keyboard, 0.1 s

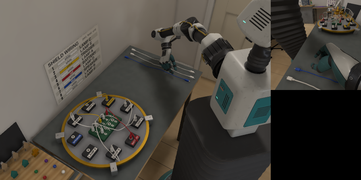R 237 1065 1184, 50 78 -37, -58 -1 -82, 13, tips 15 27 124, 15 66 126, 6 43 74, -10 40 66, -21 39 59. Base. Camera 1142, 0 72 69, 100 0 0

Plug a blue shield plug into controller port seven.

> d9 f1 w3 q1
